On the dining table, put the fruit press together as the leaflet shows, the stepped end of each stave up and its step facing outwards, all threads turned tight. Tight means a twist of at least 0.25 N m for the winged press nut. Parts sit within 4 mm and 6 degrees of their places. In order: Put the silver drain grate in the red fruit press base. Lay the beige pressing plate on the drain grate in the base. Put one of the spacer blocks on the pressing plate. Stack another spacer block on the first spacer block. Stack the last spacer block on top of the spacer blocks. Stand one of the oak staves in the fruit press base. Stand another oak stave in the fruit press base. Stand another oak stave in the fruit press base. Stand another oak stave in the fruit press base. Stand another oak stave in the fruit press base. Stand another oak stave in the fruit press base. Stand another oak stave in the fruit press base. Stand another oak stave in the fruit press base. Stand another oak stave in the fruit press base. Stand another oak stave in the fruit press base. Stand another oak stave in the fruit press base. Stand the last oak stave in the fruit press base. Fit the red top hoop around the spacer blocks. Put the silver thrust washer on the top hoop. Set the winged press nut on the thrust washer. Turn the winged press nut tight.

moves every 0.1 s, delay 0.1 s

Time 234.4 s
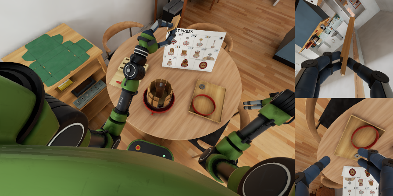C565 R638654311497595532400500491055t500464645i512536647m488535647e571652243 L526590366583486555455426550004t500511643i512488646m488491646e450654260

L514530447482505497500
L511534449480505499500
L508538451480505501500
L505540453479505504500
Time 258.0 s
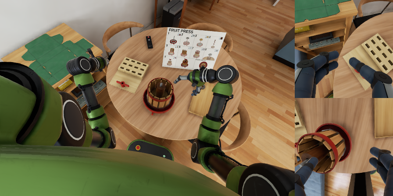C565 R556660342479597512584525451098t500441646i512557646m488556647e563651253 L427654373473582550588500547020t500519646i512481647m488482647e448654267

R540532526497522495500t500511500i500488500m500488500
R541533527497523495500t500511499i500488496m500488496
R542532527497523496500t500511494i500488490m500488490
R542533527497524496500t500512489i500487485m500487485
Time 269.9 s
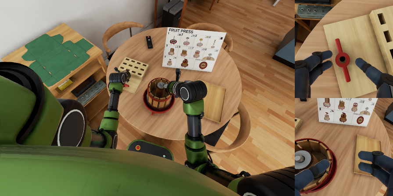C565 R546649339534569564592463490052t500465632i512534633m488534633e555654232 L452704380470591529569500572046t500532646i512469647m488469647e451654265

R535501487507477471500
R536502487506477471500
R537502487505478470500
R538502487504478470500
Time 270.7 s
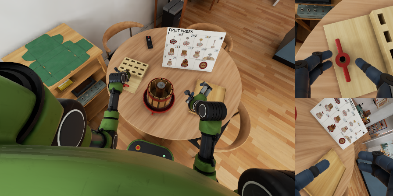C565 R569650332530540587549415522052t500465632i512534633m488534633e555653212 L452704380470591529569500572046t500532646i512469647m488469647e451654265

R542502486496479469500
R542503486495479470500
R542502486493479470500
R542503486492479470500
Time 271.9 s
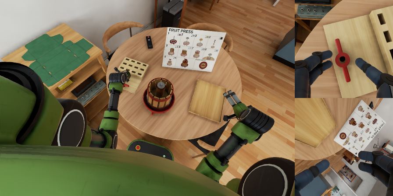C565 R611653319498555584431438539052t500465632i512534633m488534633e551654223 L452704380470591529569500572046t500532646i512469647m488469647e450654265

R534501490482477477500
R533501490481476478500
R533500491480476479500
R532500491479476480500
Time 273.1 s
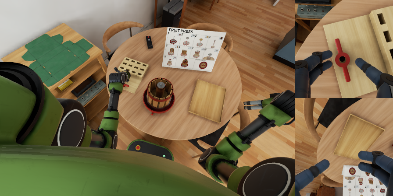C565 R638654311496595532400499490052t500465632i512534633m488534633e571652243 L452704380470591529569500572046t500532646i512469647m488469647e450654265

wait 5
R499500499
hold
hold
hold
L500504499
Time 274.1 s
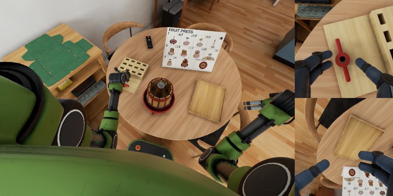C565 R638655311496595532400500490052t500465632i512534633m488534633e571652243 L452704380470591529569500572046t500532646i512469647m488469647e450654265

L500508499
L500512499
L499513499
L499513499
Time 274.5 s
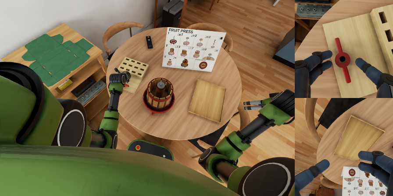C565 R638655311496595532400500490052t500465632i512534633m488534633e571652243 L452707380470591529569500572046t500532646i512469647m488469647e450654265

L499513499
L500512499
L500511499
L500507499
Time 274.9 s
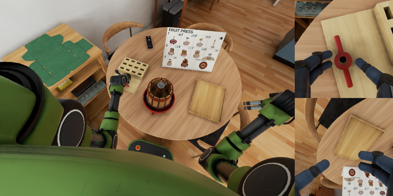C565 R638655311496595532400500490052t500465632i512534633m488534633e571652243 L452711380470591529569500572046t500532646i512469647m488469647e450654265

hold
hold
hold
L500500499t500496500i500504500m500504500
L500501499t500488500i500512500m500512500
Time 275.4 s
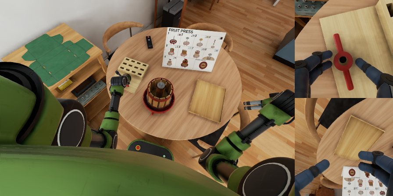C565 R638655311496595532400500490052t500465632i512534633m488534633e571652243 L452713380470591529569500572046t500532646i512469647m488469647e450654265

Lt500488500i500512500m500512500
Lt500498500i500501500m500501500
Lt500494497i500505498m500504498
L499500500t500484493i500513495m500512495
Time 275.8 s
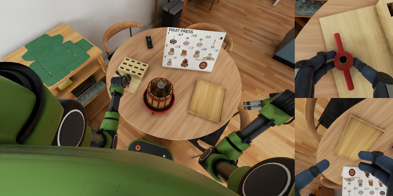C565 R638655311496595532400500490052t500465632i512534633m488534633e571652243 L452713380470591529569500572031t500524646i512476647m488477647e450654265

Lt500475489i500520493m500520493
Lt500477490m500518494
Lt500477490i500521493m500518494
Lm500518494
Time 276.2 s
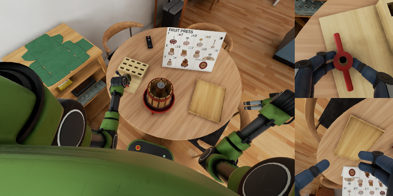C565 R638655311496595532400500490052t500465632i512534633m488534633e571652243 L452713380470591529569500572025t500521644i512477646m488479646e450654265

hold
hold
L500491499
L501482499
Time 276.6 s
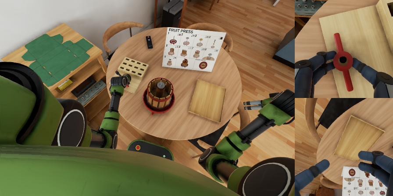C565 R638655311496595532400500490052t500465632i512534633m488534633e571652243 L452713380470591529569500572025t500521644i512477646m488479646e450654265

L503469498
L506459496500501500500
L514449492500502500500
L522443488500503500500
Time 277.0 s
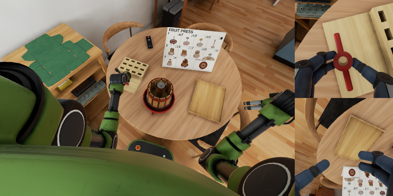C565 R638655311496595532400500490052t500465632i512534633m488534633e571652243 L454701379470591530570500572025t500521644i512477646m488479646e450654264

L530440484500504500500
L534440482500504500500
L538441481500504500500
L540442480500504500500
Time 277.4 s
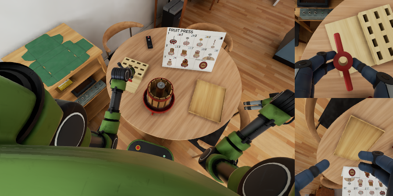C565 R638655311496595532400500490052t500465632i512534633m488534633e571652243 L464682374471591531573500568025t500521644i512477646m488479646e450654263

L543444479500505500500
L545446478500505500500
L547449476499505500500
L549451475499504500500
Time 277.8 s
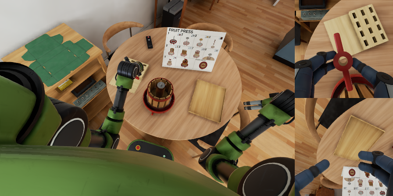C565 R638655311496595532400500490052t500465632i512534633m488534633e571652243 L479664367473590533577500564025t500521644i512477646m488479646e452654266

L551454475499504500500
L553457474500504500500
L555461472500504500500
L557465471500504500500
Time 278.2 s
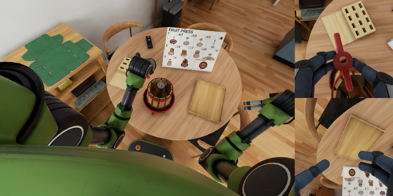C565 R638655311496595532400500490052t500465632i512534633m488534633e571652243 L497649358474590534580500561025t500521644i512477646m488479646e459653273

L557473471500504499500
L555482473500504499500
L547496476500504499500
L536508481499503500500t500478491i500521492
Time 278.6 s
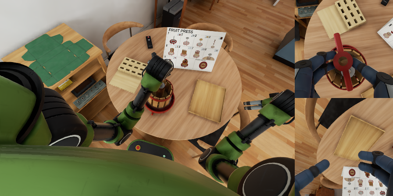C565 R638655311496595532400500490052t500465632i512534633m488534633e571652243 L515643349476590535582500557025t500521644i512477646m488479646e467651277

L521516488
L510519494
L502514497
hold
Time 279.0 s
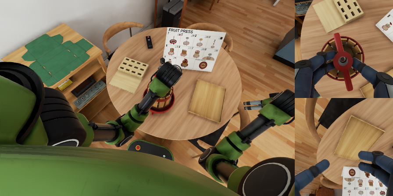C565 R637655311496595532400500490052t500465632i512534633m488534633e571652243 L521649347476591535583501556025t500521644i512477646m488479646e467651274

L499501499
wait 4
L498499499
hold
hold
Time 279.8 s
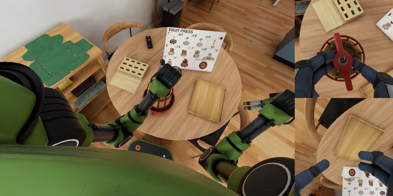C565 R638655311496595532400500490052t500465632i512534633m488534633e571652243 L521649347476591535583500556025t500521644i512477646m488479646e466652274

L498500500
L498502500499500499500
L498504499
L498505499498500498500
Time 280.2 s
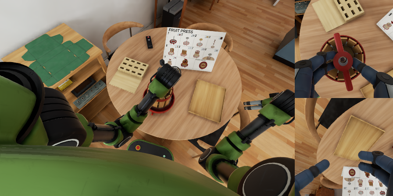C565 R638655311496595532400500490052t500465632i512534633m488534633e571652243 L520650347477591534583500556025t500521644i512477646m488479646e466652274

L499505499
L499505499498500499500
L499504499
L499504499
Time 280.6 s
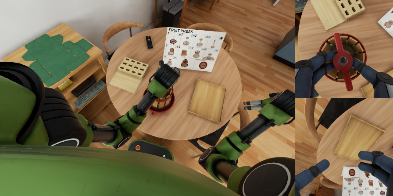C565 R638655311496595532400500490052t500465632i512534633m488534633e571652243 L520653347478592532583501556025t500521644i512477646m488479646e465652273

L499503499
L498503499
L498504500
L499499499
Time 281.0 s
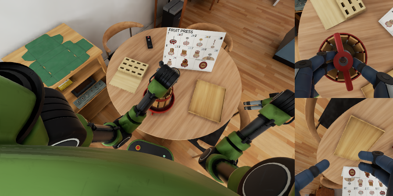C565 R638655311496595532400500490052t500465632i512534633m488534633e571652243 L520653347478592532583501555025t500521644i512478646m488479646e465652273

hold
hold
Lt500479492i500521492m500519493
hold
hold
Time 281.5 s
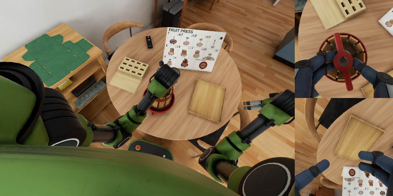C565 R638655311496595532400500490052t500465632i512534633m488534633e571652243 L521653347478592532583501556025t500521644i512478646m488480646e465652273

L498499499500508499500
L498499499500516499500
L497499499501522499500
L497499499501524500500
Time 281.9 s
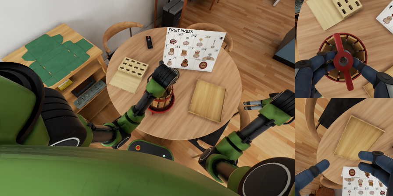C565 R638655311496595532400500490052t500465632i512534633m488534633e571652243 L520653347483592535590500544025t500521644i512478646m488480646e463652272

L497499499501524500500
L498499499500524500500
L497499499500524500500
L497499499500524500500
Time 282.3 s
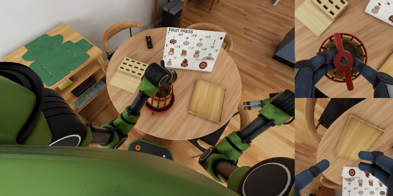C565 R638655311496595532400500490052t500465632i512534633m488534633e571652243 L520653347493592538599501517025t500521644i512478646m488480646e460653271

L497499499500524500500
L497499499500523500500
L498497499500516500500
L498495499500509500500
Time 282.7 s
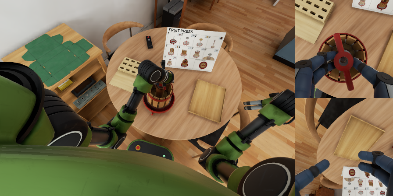C565 R638655311496595532400500490052t500465632i512534633m488534633e571652243 L520653346503592539600501491025t500522644i512478646m488480646e458653271

hold
hold
L499495499
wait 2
L499497499t500488496i500511497m500509497
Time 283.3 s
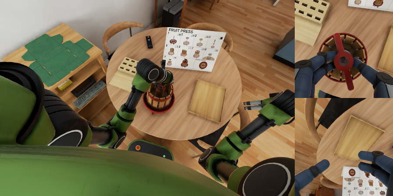C565 R638655311496595532400500490052t500465632i512534633m488534633e571652243 L520653346504592539599501489026t500522645i512478646m488480646e458653271

L499498499500500501500t500499500i500500501m500501500
L499498499500500502500t500501500i500499500m500499500
L499498499501500504500t500503500i500498500m500498500
L500498499501500505500t500503499i500497499m500497499
L500497499502500507500t500508500i500492500m500491500
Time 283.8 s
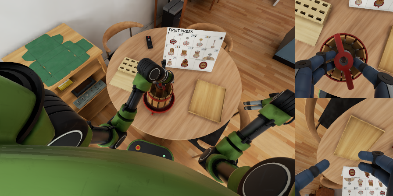C565 R638655311496595532400500490052t500465632i512534633m488534633e571652243 L520652346501592540599504489032t500525645i512476646m488477646e459653273

L500496499502500508500t500516500i500484500m500482500
L500495499502500510500t500520501i500481501m500479501
L501494499502501511500i500485500
L501494499503501512500
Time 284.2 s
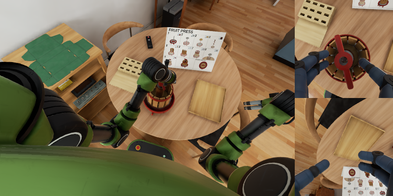C565 R638655311496595532400500490052t500465632i512534633m488534633e571652243 L520651346491591542598515489070t500544646i512457647m488457647e463652275

L501494499503500512500
L500495499503500511500
L500495499502500509500
L500496498501500506500
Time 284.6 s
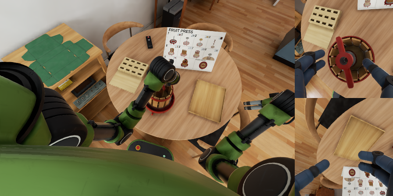C565 R638655311496595532400500490052t500465632i512534633m488534633e571652243 L520649346481588544596527489075t500547646i512454647m488455647e466651277

L499497496501500504500
L497499493
L495499488
L493499484
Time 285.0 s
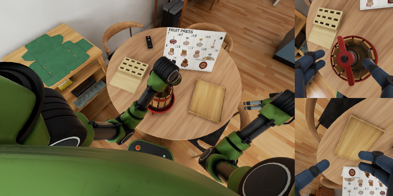C565 R638655311496595532400500490052t500465632i512534633m488534633e571652243 L520649345477586545594531489075t500547646i512454647m488455647e468651277

L488499480
L482499479
L472500480
L462500485
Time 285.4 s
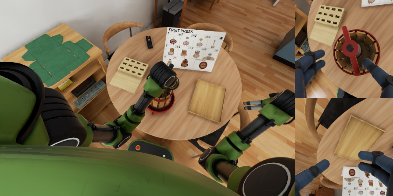C565 R638655311496595532400499490052t500465632i512534633m488534633e571652243 L515648338477586546594531489076t500547646i512454647m488455647e463652272

L456500497
L455500510
L462500525
L473501536t500498500
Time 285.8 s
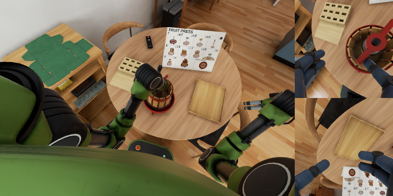C565 R638655311496595532400500490052t500465632i512534633m488534633e571652243 L501649340477586545595531489077t500548646i512454647m488455647e456654268

L488501543
L503501544
L519500539t500498500
L531500531
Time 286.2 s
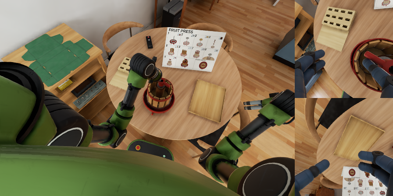C565 R638655311496595532400500490052t500465632i512534633m488534633e571652243 L500649354477586545594531489075t500546646i512454647m488455647e461652277

L540499517
L544500503t500501500
L542500486
L537501473t500503500
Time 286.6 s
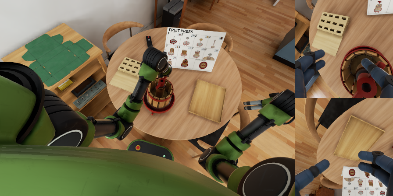C565 R638655311496595532400500490052t500465632i512534633m488534633e571652243 L514649357476586545594531489073t500545646i512454647m488455647e468650282

L524500461
L510500455t500503500
L493500454t500503500
L479501459
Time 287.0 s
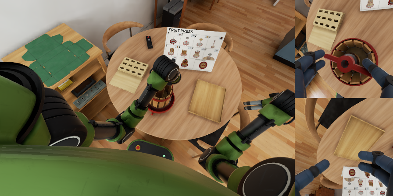C565 R638655311496595532400499490052t500465632i512534633m488534633e571652243 L520649344477586545594531489076t500547646i512454647m488455647e467651276

L465501469
L457501481
L454500497
L456500512t500499500
